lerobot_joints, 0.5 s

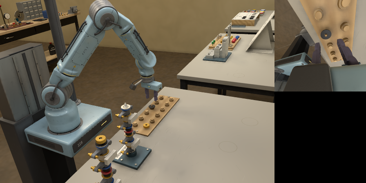R joints -25 34 31 120 -41 39 -12, 345 325 77, 0 0 -100, 98 -18 0, 41. Torso joints 542. Base. Camera 911 -698 666, -47 77 -43, 87 49 -9
{"j1.pos": -24.9, "j2.pos": 34.3, "j3.pos": 30.9, "j4.pos": 120.0, "j5.pos": -41.0, "j6.pos": 39.0, "j7.pos": -11.9, "grip.pos": 58, "t1.pos": 541.6, "forward.pos": 0.0, "left.pos": 0.0, "turn_left.pos": 0.0}

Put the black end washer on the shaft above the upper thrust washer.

{"j1.pos": -28.3, "j2.pos": 38.6, "j3.pos": 26.4, "j4.pos": 120.9, "j5.pos": -43.6, "j6.pos": 32.6, "j7.pos": -6.3, "grip.pos": 58, "t1.pos": 541.6, "forward.pos": 0.0, "left.pos": 0.0, "turn_left.pos": 0.0}
